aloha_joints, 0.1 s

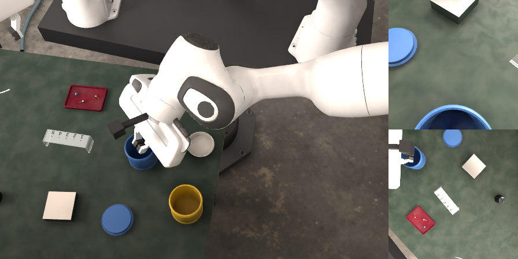R joints -54 -32 57 120 35 75 115, 541 -206 372, 11 12 -99, 83 -55 2, 80. L joints 141 -66 -106 130 -120 42 -109, 514 -10 69, 47 -38 -80, -63 -78 0, 5. Camera 834 228 841, -44 -15 -88, -27 96 -3
[2.460, -1.145, -1.856, 2.269, -2.100, 0.740, -1.898, 0.06, -0.944, -0.565, 1.002, 2.098, 0.617, 1.301, 2.009, 1.00]

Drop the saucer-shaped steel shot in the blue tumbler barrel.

[2.461, -1.146, -1.858, 2.269, -2.102, 0.740, -1.897, 0.19, -0.944, -0.564, 1.002, 2.098, 0.617, 1.301, 2.009, 1.00]
